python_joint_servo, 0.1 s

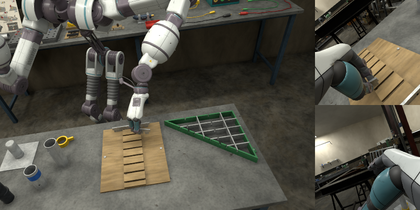R joints 69 7 -15 133 26 -86 69, 659 30 487, 39 83 -41, 90 -23 38, 119, tips 21 -14 152, 30 130 154, 6 130 155. L joints 59 109 -63 123 45 -30 65, 507 603 78, 7 2 -100, -97 -23 -7, 0, tips 22 -47 152, 33 -67 154, 9 -68 154. Torso joints 470. Base. Camera 1122 1021 890, -66 -32 -68, -37 93 -8
right.servo_j([1.207, 0.116, -0.263, 2.327, 0.451, -1.503, 1.204])
right.gripper.move(0.119)
right.move_thumb(0.021, -0.014, 0.152)
right.move_index(0.030, 0.130, 0.154)
right.move_middle(0.006, 0.130, 0.155)
left.servo_j([1.021, 1.908, -1.103, 2.145, 0.783, -0.520, 1.137])
left.gripper.move(0.000)
left.move_thumb(0.022, -0.047, 0.152)
left.move_index(0.033, -0.067, 0.154)
left.move_middle(0.009, -0.068, 0.154)
torso.move(0.470)
base.move(0.000, 0.000, 0.000)

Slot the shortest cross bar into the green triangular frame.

right.servo_j([1.206, 0.117, -0.263, 2.325, 0.451, -1.502, 1.204])
left.servo_j([0.904, 1.981, -1.063, 2.093, 0.959, -0.308, 0.902])
left.move_thumb(0.023, -0.062, 0.147)
left.move_index(0.032, -0.059, 0.151)
left.move_middle(0.008, -0.061, 0.150)
